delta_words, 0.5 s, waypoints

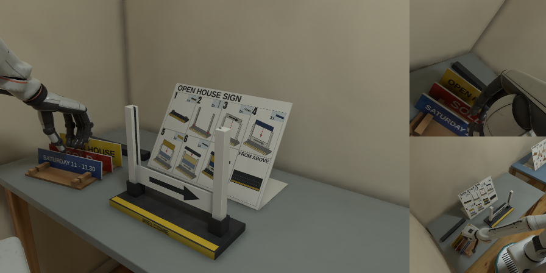R -420 368 921, 5 99 9, 38 -11 92, 13, tips 21 49 176, 30 84 178, 5 84 177, -18 85 173, -39 88 155. Base. Camera 467, 1 34 94, 100 -2 0

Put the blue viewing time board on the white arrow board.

R right 2 down 41 away 1 tipaway 0 open 1t500500500i500501500m500500500r500500500l500500500 B500500500
